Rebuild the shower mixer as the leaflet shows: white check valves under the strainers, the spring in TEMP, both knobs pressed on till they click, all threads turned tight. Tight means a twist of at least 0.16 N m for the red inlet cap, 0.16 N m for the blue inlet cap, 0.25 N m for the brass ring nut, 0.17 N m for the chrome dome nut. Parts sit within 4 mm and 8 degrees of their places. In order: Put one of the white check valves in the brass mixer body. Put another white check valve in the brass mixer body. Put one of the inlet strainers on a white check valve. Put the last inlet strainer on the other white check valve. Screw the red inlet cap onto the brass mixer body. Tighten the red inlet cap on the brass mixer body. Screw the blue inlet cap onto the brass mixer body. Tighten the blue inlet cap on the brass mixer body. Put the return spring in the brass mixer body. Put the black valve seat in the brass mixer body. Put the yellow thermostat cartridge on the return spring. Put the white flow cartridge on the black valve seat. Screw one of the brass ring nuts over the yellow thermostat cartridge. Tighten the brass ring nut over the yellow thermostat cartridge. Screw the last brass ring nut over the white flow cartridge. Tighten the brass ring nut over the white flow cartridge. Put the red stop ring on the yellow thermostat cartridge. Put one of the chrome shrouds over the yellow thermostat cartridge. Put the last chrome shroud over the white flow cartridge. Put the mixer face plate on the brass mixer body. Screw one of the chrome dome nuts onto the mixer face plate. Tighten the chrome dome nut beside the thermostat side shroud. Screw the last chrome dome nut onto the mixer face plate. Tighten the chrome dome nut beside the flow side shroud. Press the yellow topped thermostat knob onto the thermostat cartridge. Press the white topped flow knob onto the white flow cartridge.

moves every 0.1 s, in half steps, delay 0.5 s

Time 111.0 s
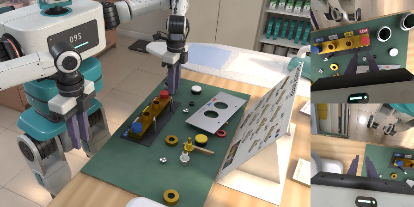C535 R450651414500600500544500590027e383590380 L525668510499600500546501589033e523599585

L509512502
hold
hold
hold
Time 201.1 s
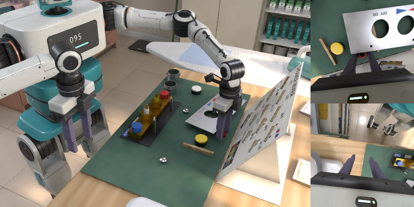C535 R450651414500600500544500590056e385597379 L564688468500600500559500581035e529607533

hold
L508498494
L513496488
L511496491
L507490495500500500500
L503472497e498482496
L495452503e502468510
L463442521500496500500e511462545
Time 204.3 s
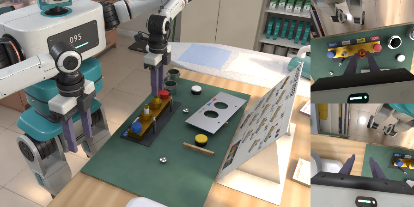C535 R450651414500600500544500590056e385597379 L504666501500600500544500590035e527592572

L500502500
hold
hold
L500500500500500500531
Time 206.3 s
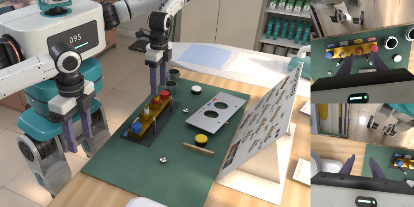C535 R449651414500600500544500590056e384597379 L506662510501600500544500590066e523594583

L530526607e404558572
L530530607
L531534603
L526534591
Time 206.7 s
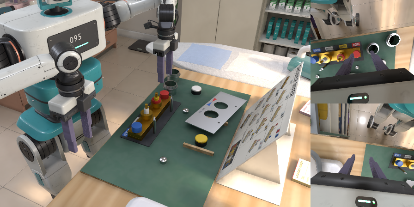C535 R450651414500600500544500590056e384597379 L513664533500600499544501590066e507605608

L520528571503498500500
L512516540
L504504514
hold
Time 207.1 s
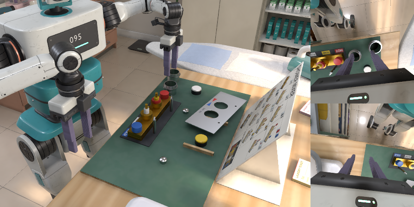C535 R450651414500600500544500590056e384597379 L520671556500600499544501590066e485617622

L500500500
L500502500
L500510500
L501520499
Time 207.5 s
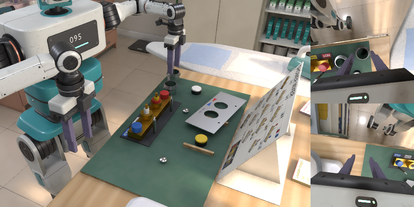C535 R450651414500600500544500590056e384597379 L522674566500600500543500590066e477619625

L501522499e497506500
L500520500
L500512500
hold
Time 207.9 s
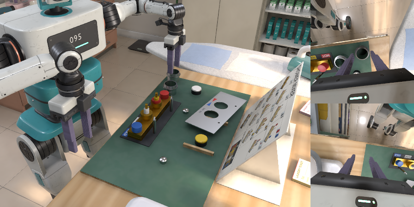C535 R450651414500600500544500590056e385597379 L522675566500600500543500590066e477619625

hold
L500500500500500500460
L500500500500500500460
L500500500500500500460
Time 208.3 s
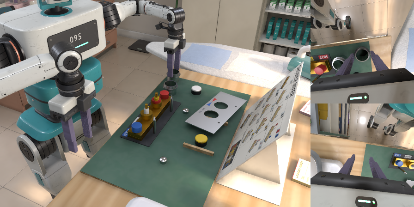C535 R450651414500600500544500590056e385597379 L523679565500600500543500590066e477620625

hold
L500500500500500500460
L500500500500500500490
L500500500500500500490
L500500500500500500490
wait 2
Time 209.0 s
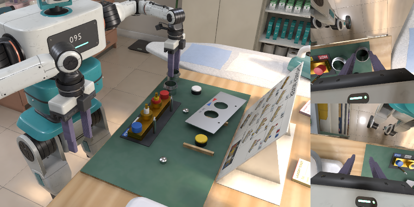C535 R450651414500600500544500590056e385597379 L523679565500600500543500590054e477620625

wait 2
L497472492
L493442481
L488428457
L481428435
L475444416
L469462403
L467470393
L467472393
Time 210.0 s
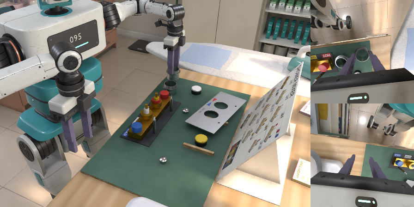C535 R450651414500600500544500590056e385597379 L521671562500600500543500590054e482618623

L467472393
L467474393e574436402
L467478390e562432394
L467482393
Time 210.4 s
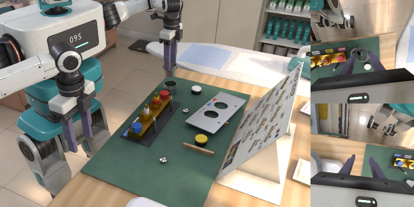C535 R450651414500600500544500590056e385597379 L516660543501600501543499590054e503607612

L471492407
L479500428
L488504460
L498502485
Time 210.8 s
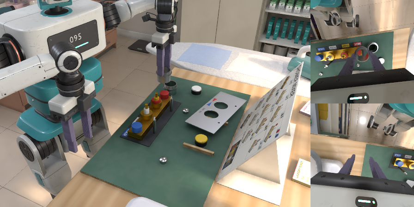C535 R450651414500600500544500590056e385597379 L509654520500600501543499590054e520593590

hold
hold
L500508500
L500516500500502500500
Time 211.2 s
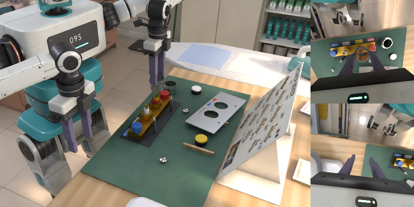C535 R450651414500600500544500590056e385597379 L503652502500600501543499590054e525587573

L500526500
L500534500
L500536500
L500536500
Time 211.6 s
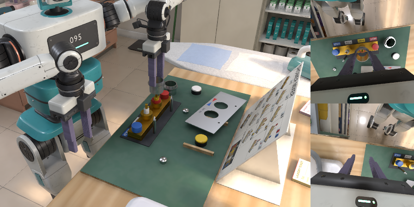C535 R450651414500600500544500590056e385597379 L503652501500600500543500590054e525587573

L500534500
L500534500e503508500
L500536500e503508500
L500534500e504514501
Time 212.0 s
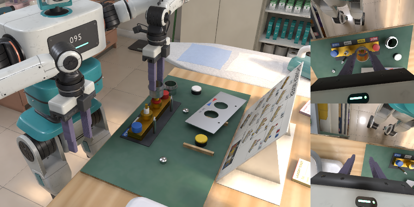C535 R450651414500600500544500590056e385597379 L503659501500600500544500590054e526590572

L500526500e503510497
L500516500
L500506500
hold
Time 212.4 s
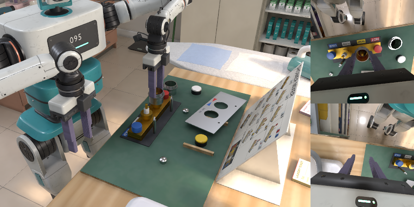C535 R450651414500600500544500590056e385597379 L503667501500600500544500590054e527593572

hold
L500500500500500500512
hold
hold
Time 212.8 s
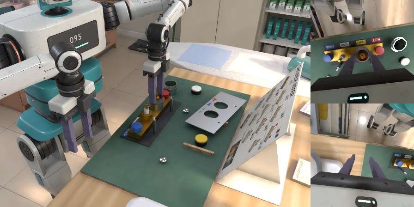C535 R450651414500600500544500590056e385597379 L503672501500600500544500590054e527594571

hold
hold
hold
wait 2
L501466501
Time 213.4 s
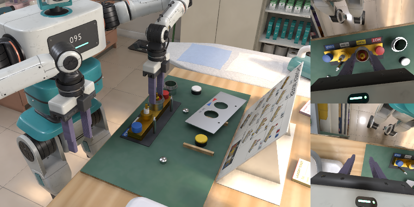C535 R450651414500600500544500590056e385597379 L503672501500600500544500590064e527594572

L503436508
L516448539
L530478575
L539508594
L540528597
L538542596
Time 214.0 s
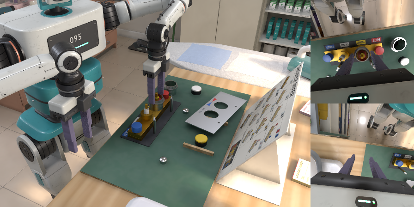C535 R450651414500600500544500590056e385597379 L503667501500600500544500590066e526592573

L537548594
L532542582
L525534562
L515520535
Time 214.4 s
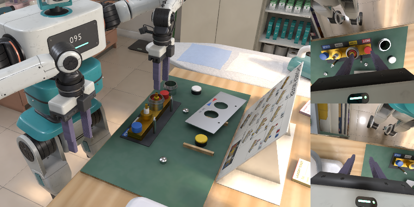C535 R450651414500600500544500590056e384597379 L510664518500600499544501590066e517600596

hold
hold
hold
L500510500
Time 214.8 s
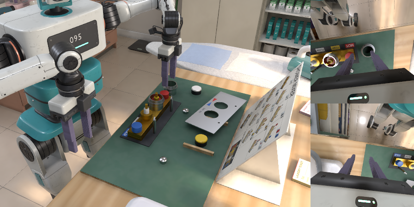C535 R450651414500600500544500590056e384597379 L517673536499600499544501590066e503608612

L500520500
L500522500
L500520500
L499514501
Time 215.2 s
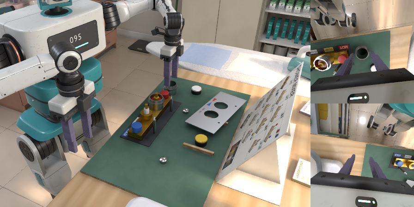C535 R450651414500600500544500590056e385597379 L518674539500600500544500590066e502609612

L500504500
hold
hold
L500500500500500500460
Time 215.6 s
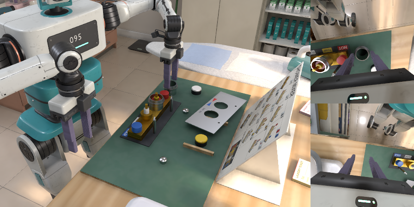C535 R450651414500600500544500590056e385597379 L518678539500600500544500590066e502609612

L500500500500500500460
L500500500500500500460
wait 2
L500500500500500500490
L500500500500500500490
L500500500500500500490
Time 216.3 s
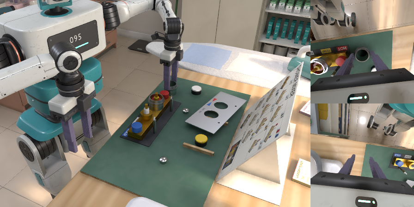C535 R450651414500600500544500590056e385597379 L518679539500600500544500590066e502609612

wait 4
L500472494500524500500
L496442486500548500500
L487422472500558500500
L479416454500560500500
L469426432500558500500e559452434
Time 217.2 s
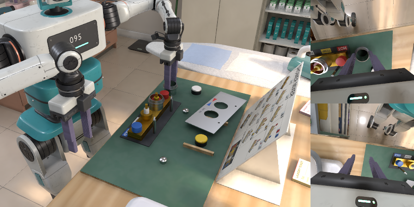C535 R450651414500600500544500590056e385597379 L518679539500600500544500590054e502609612

L463444416501558501500e566438420
L461454409501558501500
L459462405499558501500
L457478400499558501500
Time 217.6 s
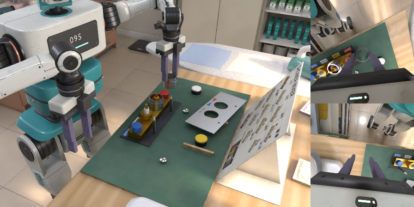C535 R450651414500600500544500590056e385597379 L516664533500600499576500565054e507605608

L456492399499558501500
L456500396497558500500e526468384
L456502399497558500500e516474386
L464502414497558500500e507486402
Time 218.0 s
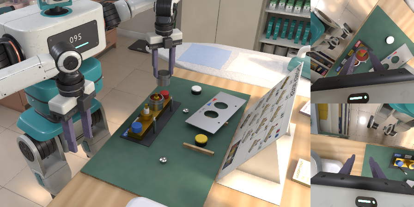C535 R450651414500600500544500590056e385597379 L507653514500600501597500526054e521592587

L472504432497554500500
L485504463497532500500
L497502489499510501500
hold
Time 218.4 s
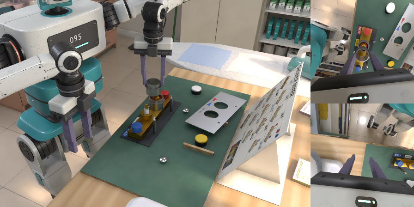C535 R450651414500600500544500590056e385597379 L498652492500600501598500481054e527584560

hold
L500508500
L500516500
L500526500
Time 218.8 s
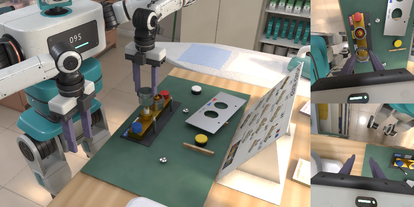C535 R450651414500600500544500590056e385597379 L494652482500600500590500456054e528584549

L500532500
L500536500
L500536500
L500536500
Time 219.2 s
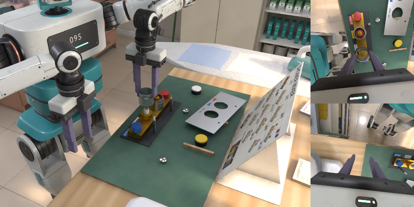C535 R450651414500600500544500590056e385597379 L494654482500600500590500457054e528585549

L500534500
L500534500
L500534500e503508500
L500526500
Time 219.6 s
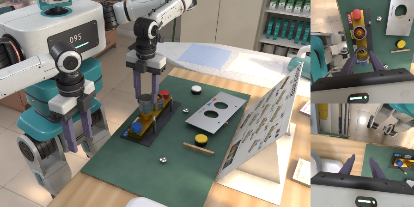C535 R450651414500600500544500590056e385597379 L494662482500600500590500457054e529589548

L500516500499500499500
L500508500
hold
hold
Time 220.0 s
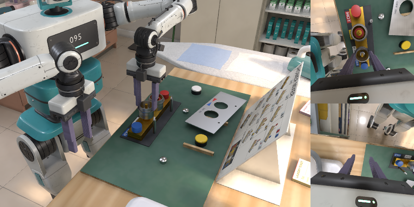C535 R450651414500600500544500590056e385597379 L494670482499600500590501457054e530592548

L500500500500500500540
L500500500500500500540
L500500500500500500540
L500500500500500500540
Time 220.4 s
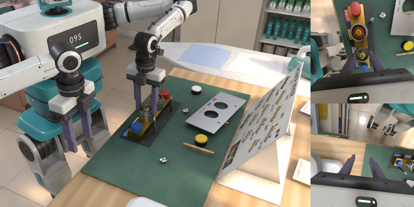C535 R450651414500600500544500590056e385597379 L494672482500600500590500457054e530593548

L500500500500500500540
L500500500500500500540
L500500500500500500534
hold
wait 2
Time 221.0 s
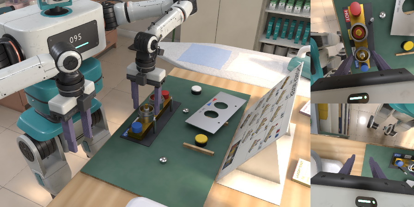C535 R450651414500600500544500590056e385597379 L494672482500600500590500457094e530593548

hold
hold
L501464501
L509434502
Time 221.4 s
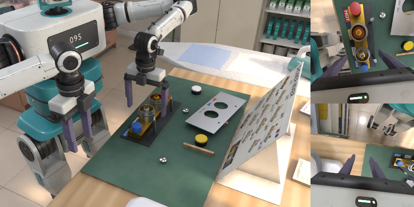C535 R450651414500600500544500590056e385597379 L494672482500600500590500457128e530593548

L540446509500504500500
L575474521499506501500
L596492527499506501500
L602500530499506501500
L602506527499508501500e496516550
L604512528499508499500e494510543
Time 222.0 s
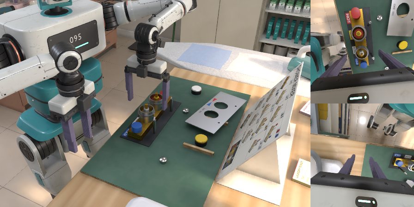C535 R449651414500600500544500590056e385597379 L497662483500600499590499456128e529590552

L604520528499506499500
L599526527499506499500
L596536527499506499500
L595546526499506499500
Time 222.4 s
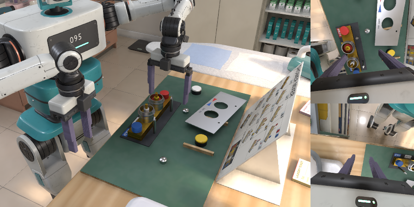C535 R450651414500600500544500590056e384597379 L519662489498600498587501451128e529594565

L593550524499506499500
L589548523497508497500
L576542520496508499500e502512494
L559532515497506500500
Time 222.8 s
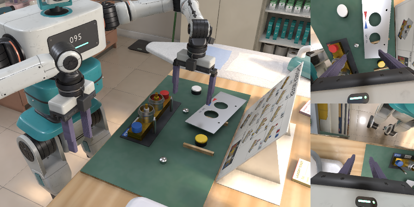C535 R450651414500600500544500590056e384597379 L541667495497600497585501447128e528598571

L533516505
L510506501
L501500499500500497500
hold
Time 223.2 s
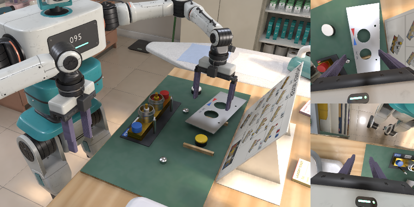C535 R450651414500600500544500590056e384597379 L560678501496600495581500442128e529603571

hold
L500508500499500499500
L499516499
L499526499
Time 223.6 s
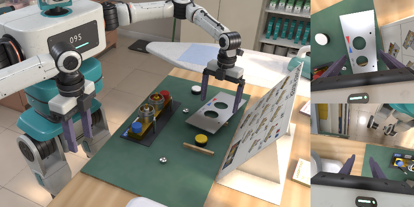C535 R450651414500600500544500590056e385597379 L564680502496600494581500441128e529603570

L500532500
L500526500
L500516500
L500508500
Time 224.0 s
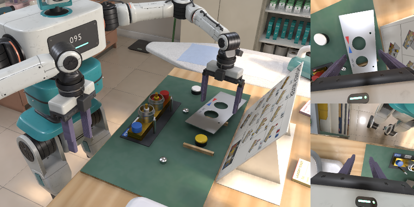C535 R450651414500600500544500590056e385597379 L564682502497600494581498441128e529604570

hold
hold
L500500500
L500500500501500499460
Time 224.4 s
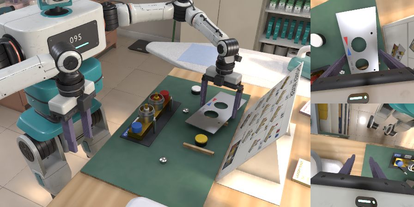C535 R450651414500600500544500590056e385597379 L564687502497600494581499441128e529606570

L500500500501500499460
L500500500500500500460
hold
L500500500500500500460
L500500500500500500490
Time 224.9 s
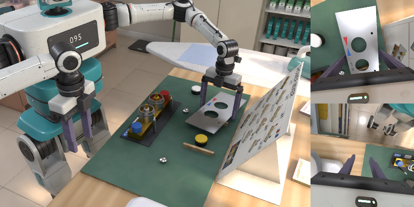C535 R450651414500600500544500590056e385597379 L564688502498600494581498441128e529606570

L500500500500500500490
L500500500500500500490
hold
hold
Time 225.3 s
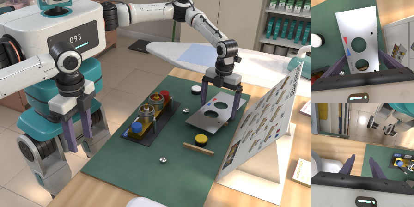C535 R450651414500600500544500590056e385597379 L564687502498600494581498441122e529606570

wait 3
L499472499
L491442498
L463426491500496497500
L429428490500494497500
L409430485500492497500e491470522
L401434484500492497500e492468515
L394444483501492499500e495472506
L391454484501492499500e498476493
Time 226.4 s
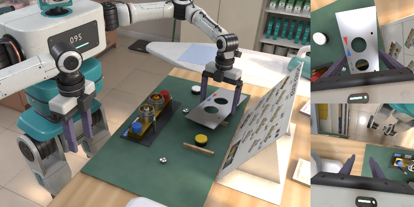C535 R450651414500600500544500590056e385597379 L561678501499600494581498442122e528603572

L387470482501494499500e502482483
L383486481501494499500e506484473
L381496480501492499500e508480458
L386500481500492497500e507476450
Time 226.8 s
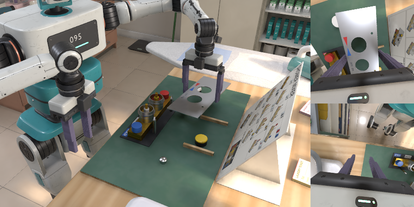C535 R450651414500600500544500590056e385597379 L540664498503600494585495447122e527597576

L406508486500492497500e507484450
L431514490500494500500e504492453
L463512494501496501500e504494471
L486504498
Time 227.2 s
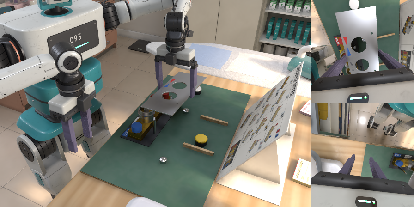C535 R450651414500600500544500590056e385597379 L515660494506600496588493453122e528592570

hold
hold
L500510500
L500520500499500499500
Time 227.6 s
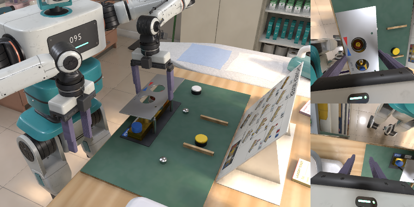C535 R450651414500600500544500590056e385597379 L500662491508600496590491457122e529590560

L500528500
L500528500
L500520500
L500510500
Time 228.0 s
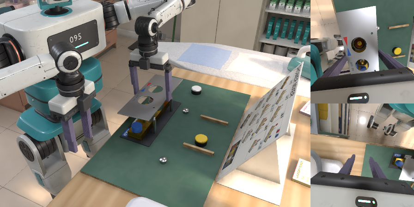C535 R450651414500600500544500590056e385597379 L499663491508600497590491457122e529590560

L499504499
L500502500
L501502499
L503502497
